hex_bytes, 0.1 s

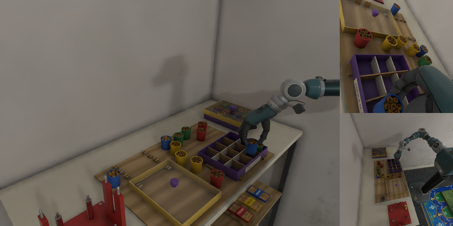R 310 465 753, 0 100 1, -100 0 1, 35, tips 16 21 125, 24 71 126, 6 71 126, -10 42 57, -22 41 52. Base. Camera 1412, 1 43 90, 100 -2 0

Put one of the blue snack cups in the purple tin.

802807838803816800C8C800800800800800800800800800800800800800800800800800800
